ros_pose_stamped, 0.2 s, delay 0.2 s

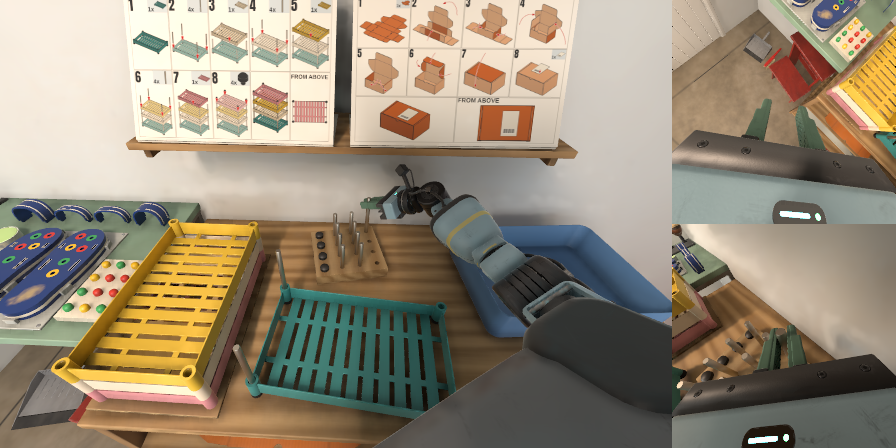R 719 -425 144, 80 42 -43, 46 -89 0, 11. L 368 494 334, 61 4 -79, 8 -100 0, 35. Base. Head -27 40. Camera 159 -39 631, 68 -35 -64, -45 -89 0
right_pose: {position: {x: 0.7190, y: -0.4247, z: 0.1445}, orientation: {x: -0.821, y: -0.199, z: -0.519, w: 0.127}}
right_gripper: {position: 0.0106}
left_pose: {position: {x: 0.3681, y: 0.4935, z: 0.3338}, orientation: {x: -0.947, y: -0.037, z: -0.320, w: 0.011}}
left_gripper: {position: 0.0351}
base: {forward: 0.0000, left: 0.0000, turn_left: 0.000}
head: {pan: -0.471, tilt: 0.699}

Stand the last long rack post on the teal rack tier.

right_pose: {position: {x: 0.7021, y: -0.4294, z: 0.1816}, orientation: {x: -0.816, y: -0.221, z: -0.516, w: 0.141}}
right_gripper: {position: 0.0005}
left_pose: {position: {x: 0.3678, y: 0.4937, z: 0.3337}, orientation: {x: -0.947, y: -0.037, z: -0.320, w: 0.011}}
base: {forward: 0.0000, left: 0.0001, turn_left: 0.000}
head: {pan: -0.469, tilt: 0.701}
